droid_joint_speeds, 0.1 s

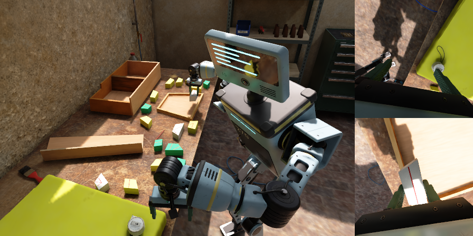R joints 127 133 -103 68 -93 81 -111, -29 -800 108, 0 0 -100, 74 -68 0, 47. L joints 124 30 -84 74 92 -100 104, 604 204 284, 0 1 -100, 87 -50 0, 110. Torso joints 390. Base. Camera 767 652 1007, -33 -76 -56, -90 43 -3

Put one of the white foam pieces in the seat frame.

[0.10, -0.02, -0.19, -0.04, -0.01, -0.13, 0.01, 0.57, 0.00, 0.00, 0.00, 0.00, 0.00, 0.00, 0.00, 0.00, 0.000, 0.000, 0.000, 0.00]
